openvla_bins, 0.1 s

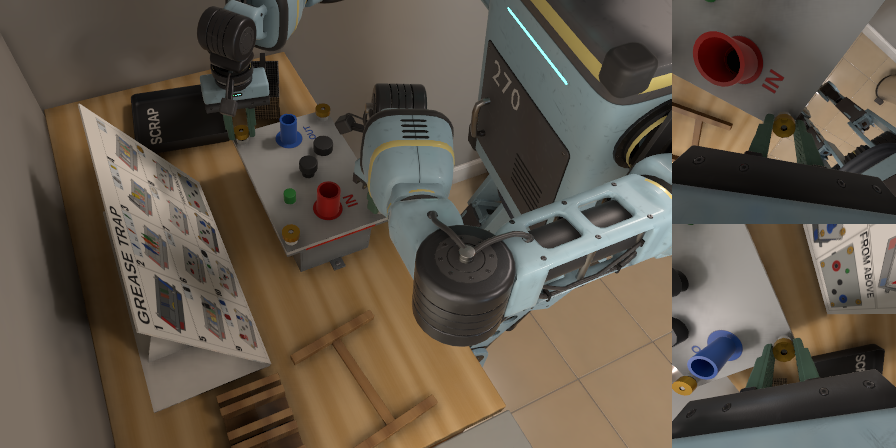R -178 -176 1004, -4 58 81, -97 18 -18, 27. L 79 -42 922, -4 58 81, 72 -54 43, 29. Base. Camera 1705, 5 -58 -81

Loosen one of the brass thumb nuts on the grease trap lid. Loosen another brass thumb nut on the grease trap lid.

128 128 128 130 102 91 51 128 128 128 130 102 91 50 128 128 128
